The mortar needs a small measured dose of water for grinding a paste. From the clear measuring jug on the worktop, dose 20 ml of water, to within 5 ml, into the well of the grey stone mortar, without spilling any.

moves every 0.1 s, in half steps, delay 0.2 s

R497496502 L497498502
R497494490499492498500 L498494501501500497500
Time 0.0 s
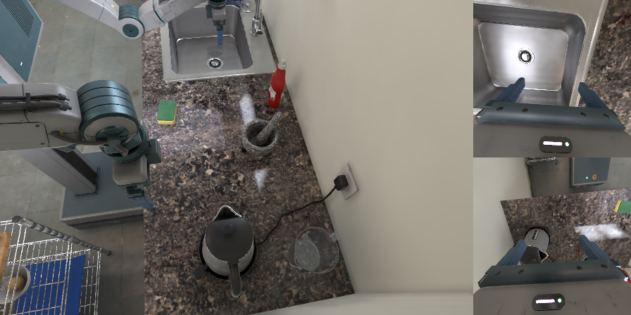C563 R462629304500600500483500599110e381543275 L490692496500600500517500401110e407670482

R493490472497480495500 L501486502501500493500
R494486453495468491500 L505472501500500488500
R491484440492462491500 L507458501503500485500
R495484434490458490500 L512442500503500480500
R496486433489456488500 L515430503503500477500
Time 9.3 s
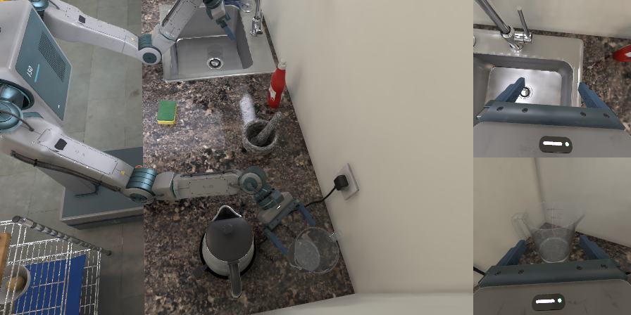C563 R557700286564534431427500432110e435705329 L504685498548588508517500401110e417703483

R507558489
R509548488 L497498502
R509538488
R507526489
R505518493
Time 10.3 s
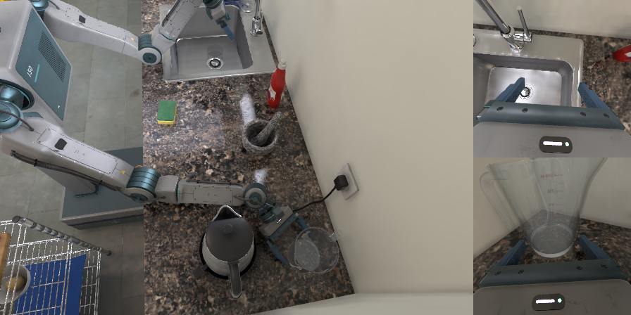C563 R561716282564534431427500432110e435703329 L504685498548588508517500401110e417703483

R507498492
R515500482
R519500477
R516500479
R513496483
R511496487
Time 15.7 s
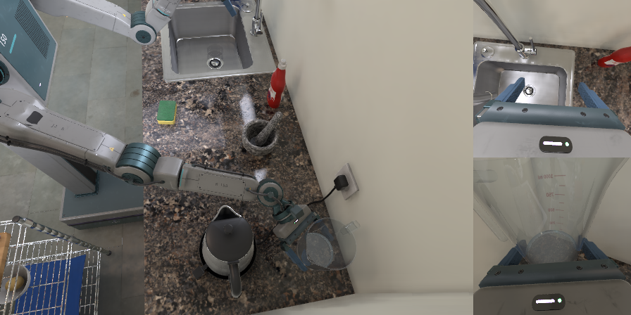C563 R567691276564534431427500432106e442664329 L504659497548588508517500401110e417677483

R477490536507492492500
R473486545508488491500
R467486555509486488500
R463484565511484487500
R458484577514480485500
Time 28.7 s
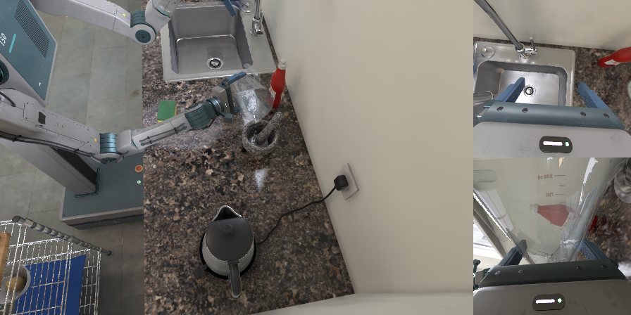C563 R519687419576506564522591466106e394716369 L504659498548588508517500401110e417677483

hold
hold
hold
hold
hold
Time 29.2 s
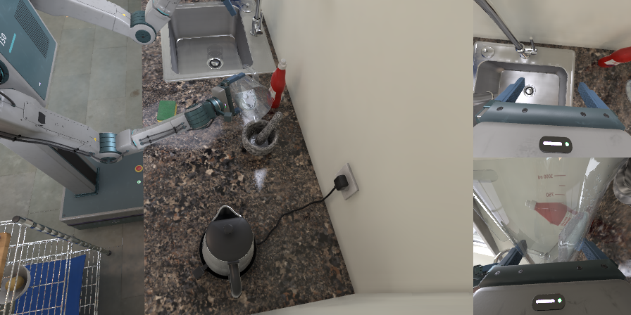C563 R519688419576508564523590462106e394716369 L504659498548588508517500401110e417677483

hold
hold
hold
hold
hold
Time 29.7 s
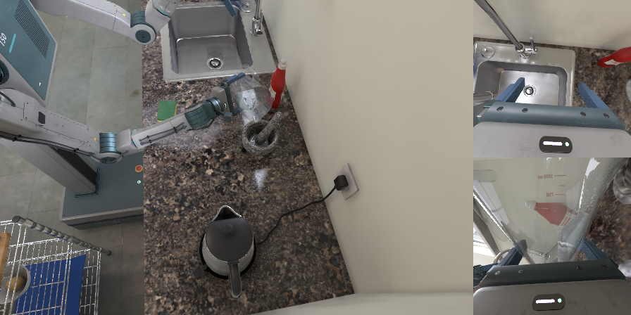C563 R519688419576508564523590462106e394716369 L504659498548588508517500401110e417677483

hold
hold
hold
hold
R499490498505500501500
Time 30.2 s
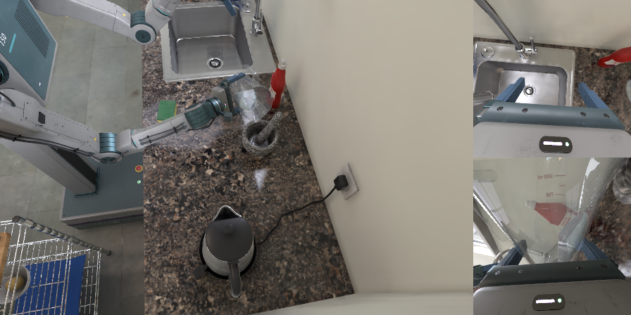C563 R519688419576508564523590462106e394716369 L504659498548588508517500401110e417677483

R499484498511500503500
R498480497514500504500
R498480497515500505500
R498480497515500505500
R498480497514500504500
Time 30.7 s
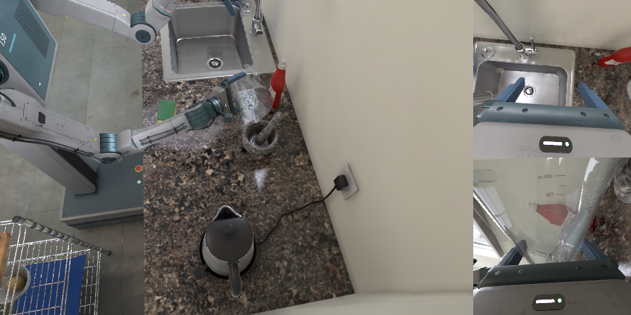C563 R519686419576505565521593469106e394716368 L504659498548588508517500401110e417677483

R498484497511500503500
R498486497508500502500
R498488497507500501500
hold
R497492499
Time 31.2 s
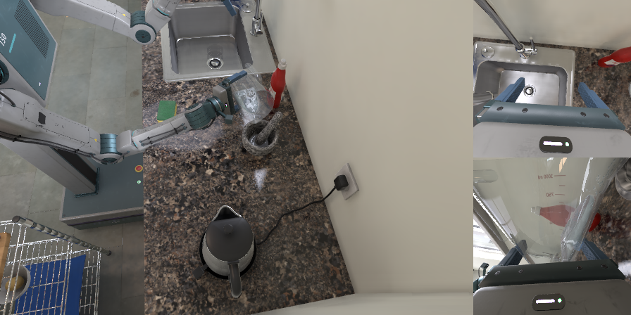C563 R520684418576502565518595476106e395716368 L504659498548588508517500401110e417677483

hold
R497494499500500500500
R497496499
R497496499
hold
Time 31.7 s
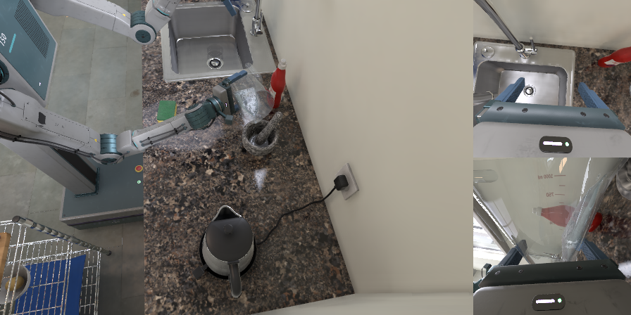C563 R520683418576501565518596477106e395716368 L504659498548588508517500401110e417677483

hold
hold
hold
R497498499
R497506502491500496500
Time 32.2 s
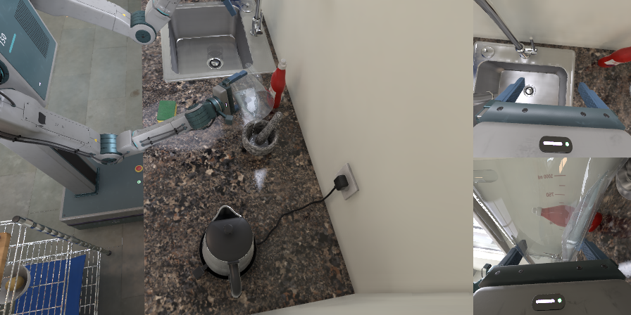C563 R520683418576501565518596477106e395716368 L504659498548588508517500401110e417677483

R495516503482500492500
R494522506473500490500
R496522505473500490500
R496514505
R497506502491500496500
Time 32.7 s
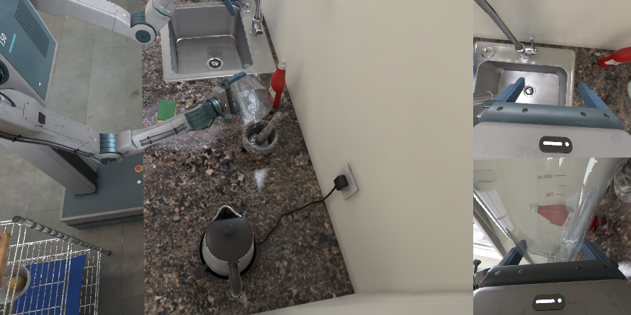C563 R519687419576506565522591466106e394716369 L504659498548588508517500401110e417677483

hold
hold
hold
hold
hold
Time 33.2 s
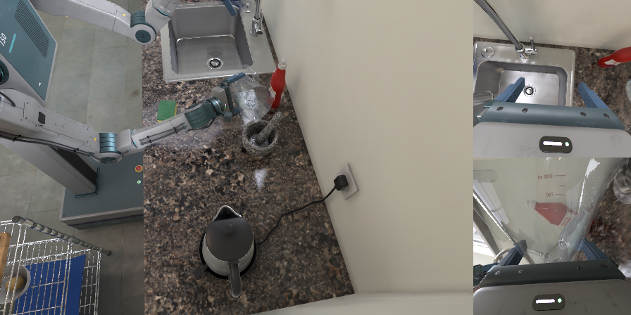C563 R519688419576507564524589462106e394716369 L504659498548588508517500401110e417677483

hold
hold
hold
hold
hold
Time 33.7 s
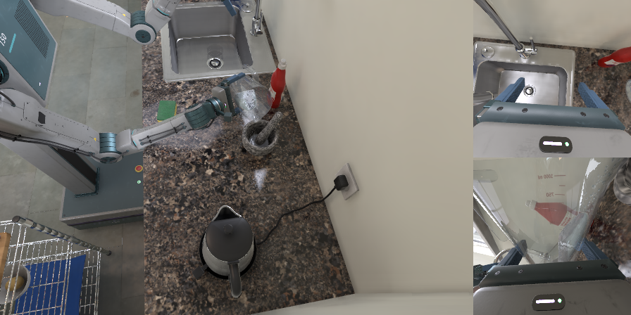C563 R519688419576507564523589462106e394716369 L504659498548588508517500401110e417677483

hold
hold
hold
hold
hold
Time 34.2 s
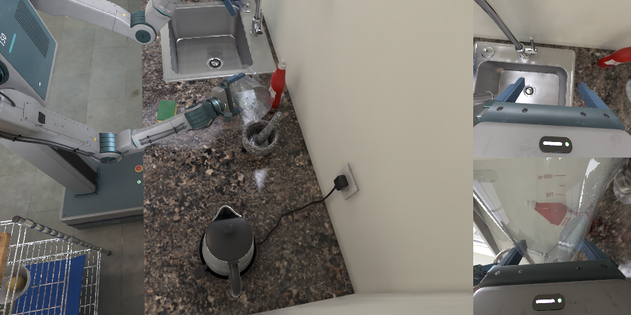C563 R519688419576507564523589462106e394716369 L504659498548588508517500401110e417677483

hold
R500490488496502500500
R504484479493504499500
R508476466489508497500
R513470458486510496500
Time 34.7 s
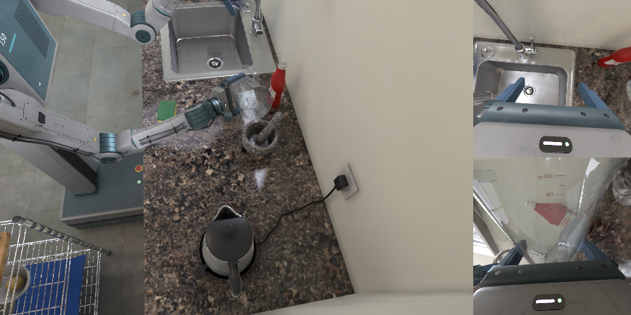C563 R520688418577509563523589460106e394716368 L504659498548588508517500401110e417677483

R516466447484512496500
R520460438479514496500
R523456427475516493500
R526450416473518493500
R528452404471522493500
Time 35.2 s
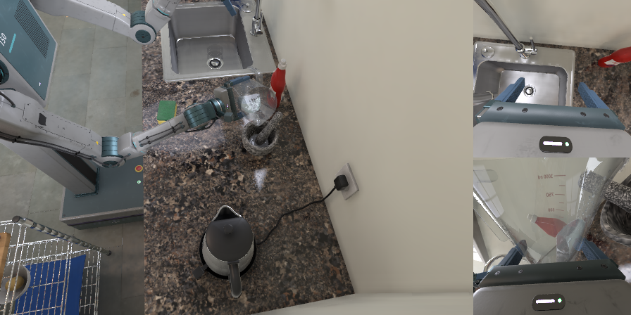C563 R524681407582514555521582447106e399715363 L504659498548588508517500401110e417677483

R529458394469526494500
R531466385470528496500
R532476378471530498500
R532488374474532499500
R531498372476532498500
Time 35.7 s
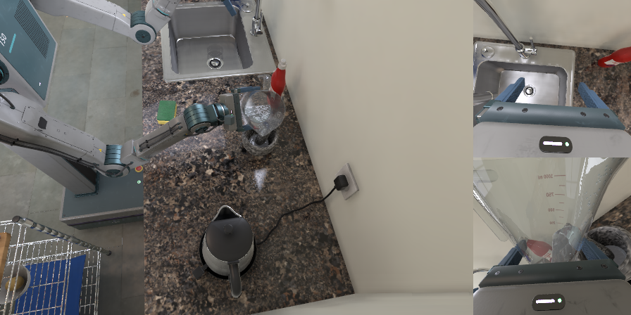C563 R531674384591521535512568427106e406711351 L504659498548588508517500401110e417677483

R529508373478534498500
R527514374479534500500
R526518375480534502500
R526522375480532502500
R526526375483532503500
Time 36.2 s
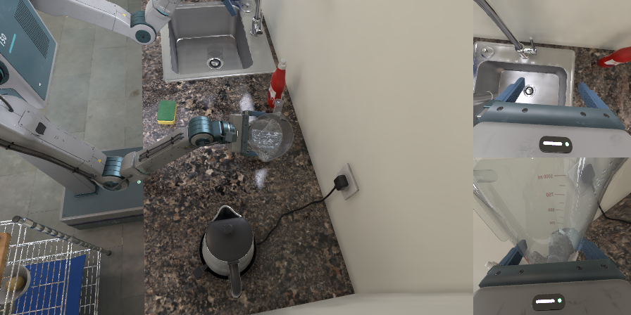C563 R538676357596525508493555417106e408709339 L504659498548588508517500401110e417677483

R526526375483532503500
R527524377481534504500
R529522378481534506500
R533522380480532509500
R536522381481532511500
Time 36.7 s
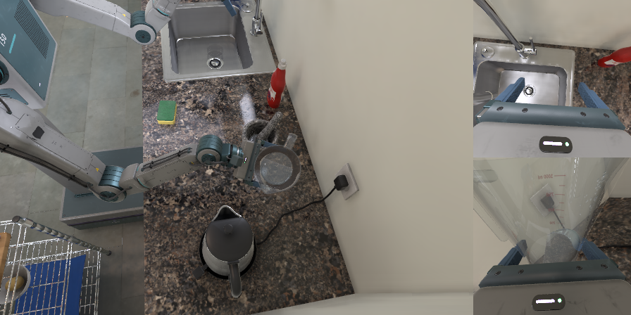C563 R544681329595527482471543415106e411705329 L504659497548588508517500401110e417677483

R537520382479530512500
R539518386480530514500
R538514393480528514500
R540510401481526515500
R537508412482524517500
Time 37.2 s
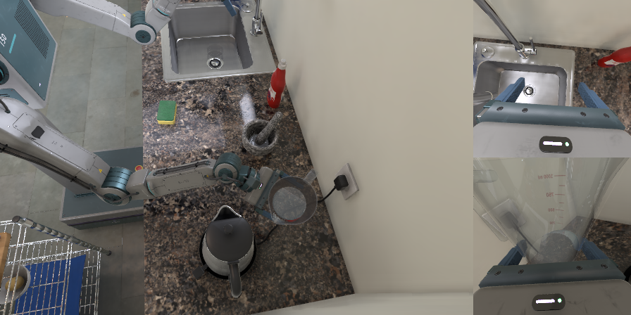C563 R552686306586530459451529418106e417698326 L504659497548588508517500401110e417677483

R535506420484522516500
R531506429486520515500
R529504438487518514500
R525502447488516511500
R522500453490512510500
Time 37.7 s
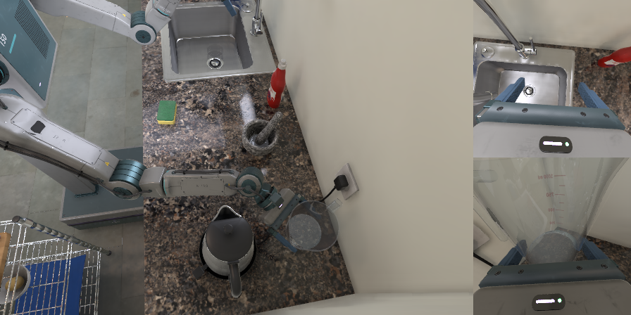C563 R561689287574534442435512425106e429685326 L504659497548588508517500401110e417677483

R517500461492510509500
R513500470493508508500
R508498477494508506500
R505496485496506505500
R501494493
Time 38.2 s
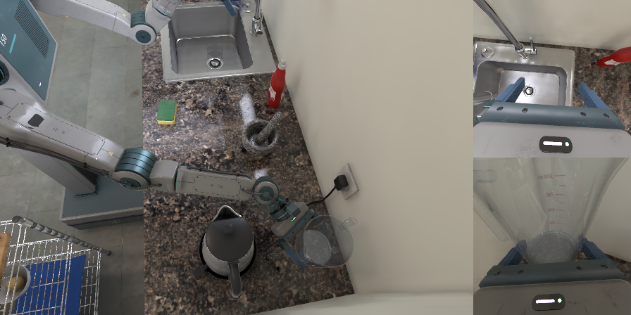C563 R567690277565534432428502431106e441667328 L504659497548588508517500401110e417677483

hold
R492494502
hold
hold
hold
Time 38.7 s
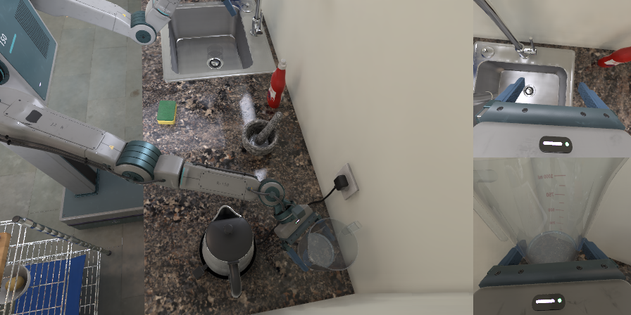C563 R568690275564535431427500432106e443662329 L504659497548588508517500401110e417677483

hold
R492500502e504502502 L497506502e500506500
R492514502e504516502 L497520502e500520500
R492534502e504532502 L497538502e500538500
R492550502e505540504 L497554502e498552501
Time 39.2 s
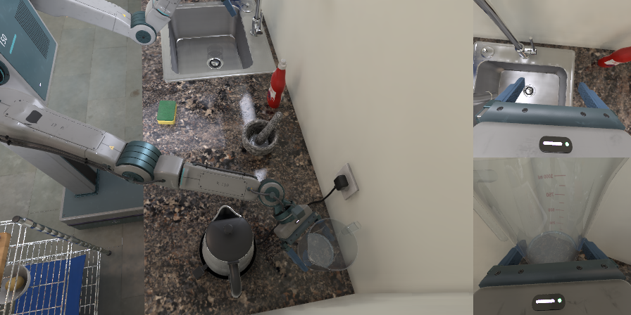C563 R568691275564535431427500432106e443663329 L504661497548588508517500401110e417679483

R495560503e505540504 L498564501e497558499
R493558504e505542504 L497562502e497558499
R493548504e505542504 L497554502e500554500
R492542502e504546502 L495548503e501550502
R492544502e504548502 L495550503e501550502
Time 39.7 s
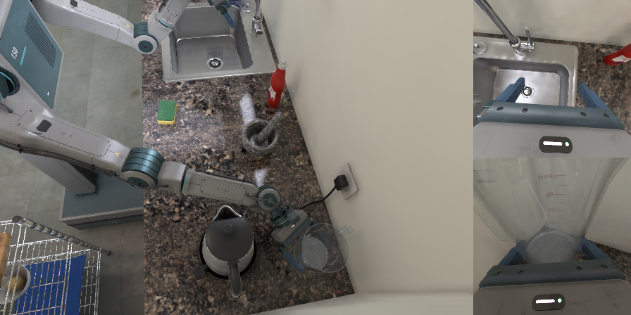C563 R568705275564535431427500432106e443673329 L504674497547588508517500401110e416691483

R492548502e504550502 L497552502e501554502
R492544502e501552502 L498550501e503550501
R492532502e500552500 L498536501e505540501
R492514502e500532500 L497518502
hold
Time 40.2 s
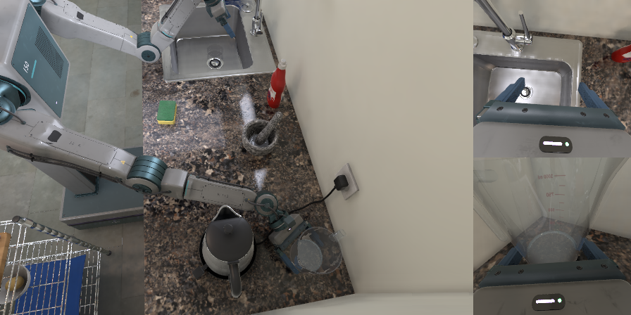C563 R568715275564535431427500432106e443683329 L504684497548588508517500401110e416700483

hold
hold
hold
hold
R493496504
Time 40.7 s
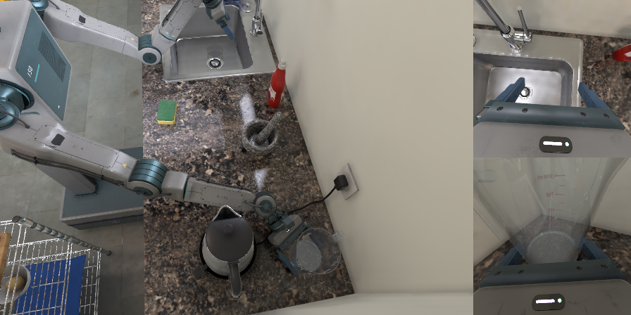C563 R567716275564535431427500432106e443688329 L504685497548588508517500401110e417703483

R493498504
hold
R492496502500500500514
hold
hold
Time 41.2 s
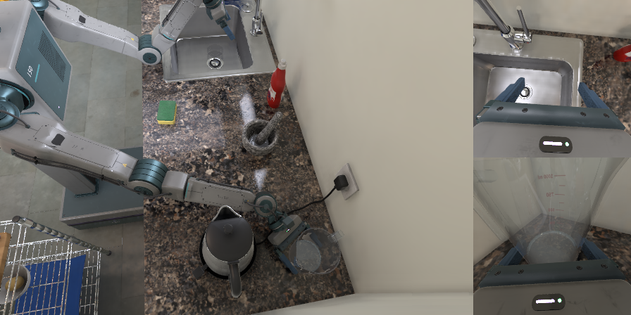C563 R568717275564535431427500432106e443688329 L504685497548588508517500401110e417703483

hold
hold
hold
hold
R489494509
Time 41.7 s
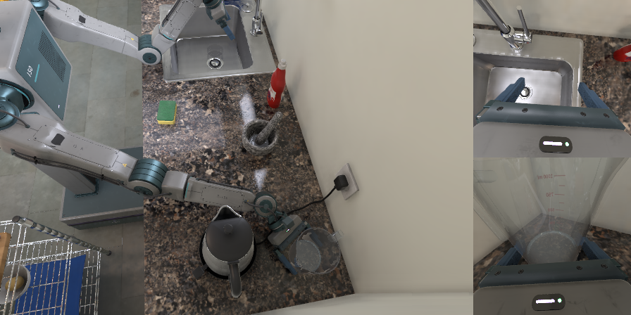C563 R567717275564535431427500432110e443688329 L504685497548588508517500401110e417703483

R480492518
R472492527
R467488530
R466478533
R466464533
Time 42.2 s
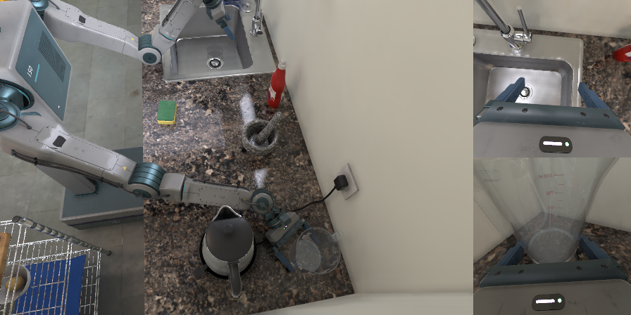C563 R565717278564535431427500432110e440694329 L504685497548588508517500401110e417703483

R469446531
R474432526
R480418521
R482412517
R485412518
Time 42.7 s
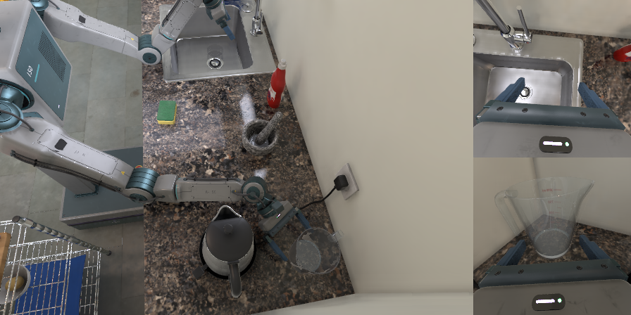C563 R558706285564535431427500432110e435705329 L504685497548588508517500401110e417703483

R485416518
R486422520
R489426520
R490434522
R491438521
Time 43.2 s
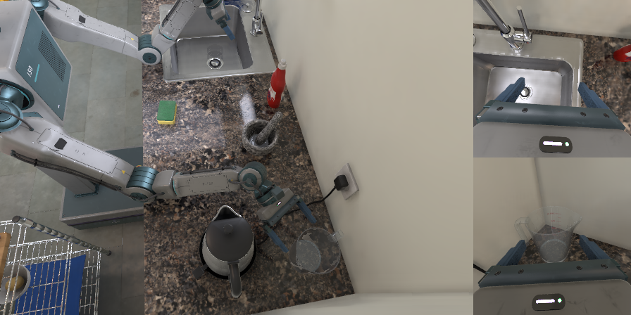C563 R556690288564535431427500432110e436703329 L504685497548588508517500401110e417703483

R490446519
R491450517
R493456516
R494460513
R493468511
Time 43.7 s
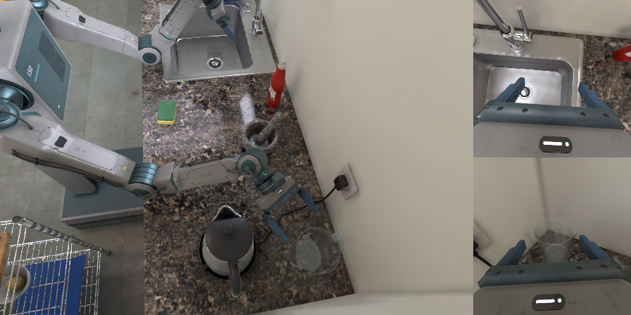C563 R555678292564535431427500432110e439699332 L504685497548588508517500401110e417703483

R493474508
hold
R498488504
hold
hold
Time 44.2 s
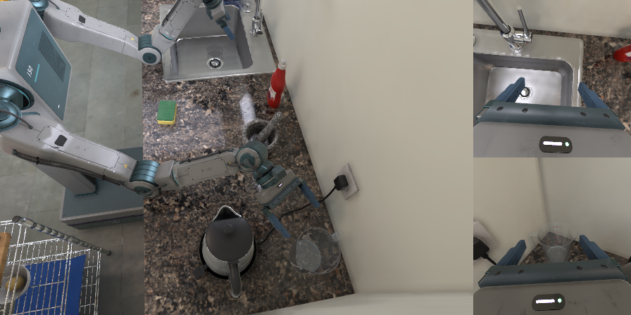C563 R554673294564535431427500432110e439698333 L504685497548588508517500401110e417703483

hold
hold
hold
hold
R495498503
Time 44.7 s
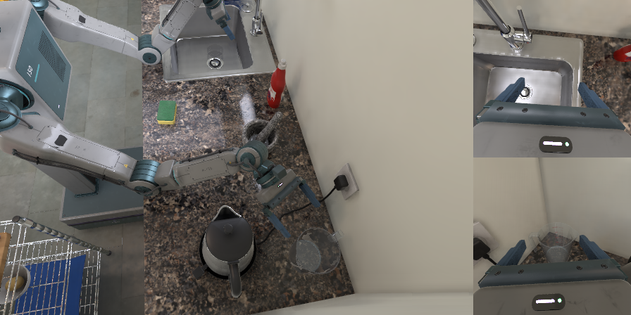C563 R554673294564535431427500432110e440697333 L504685497548588508517500401110e417703483

hold
hold
hold
hold
hold
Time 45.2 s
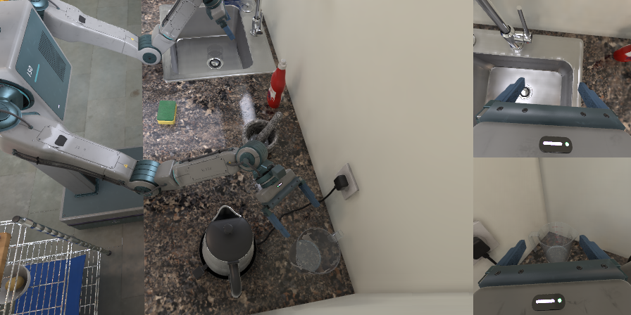C563 R554673294564535431427500432110e439698333 L504685497548588508517500401110e417703483

hold
hold
hold
hold
hold
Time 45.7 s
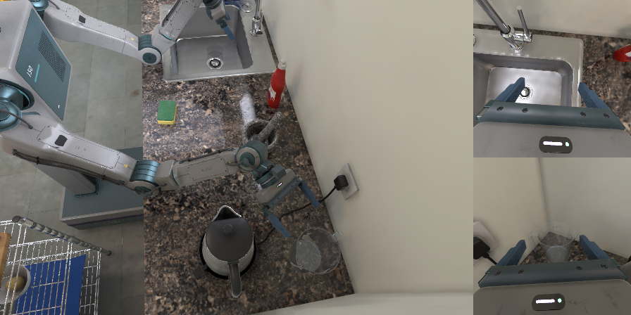C563 R554673294564535431427500432110e439698333 L504685497548588508517500401110e417703483

hold
hold
hold
hold
hold
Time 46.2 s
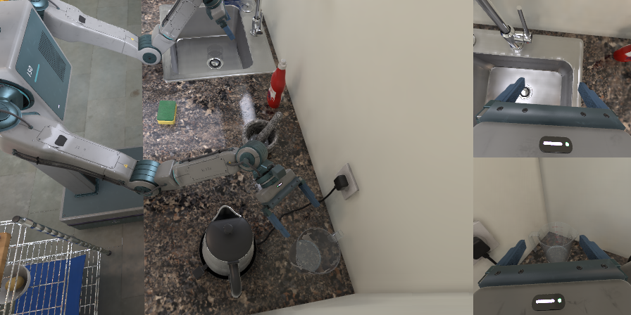C563 R554673294564535431427500432110e439698333 L504685497548588508517500401110e417703483

hold
hold
hold
hold
hold
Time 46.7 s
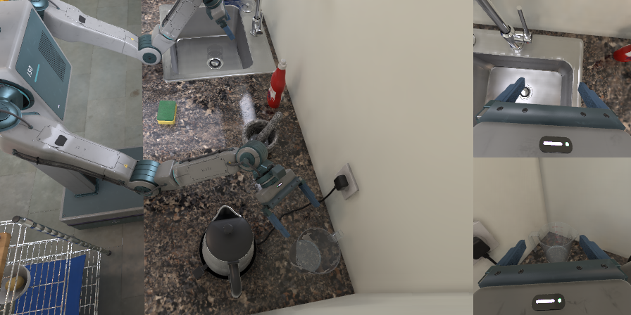C563 R554673294564535431427500432110e439698333 L504685497548588508517500401110e417703483

done
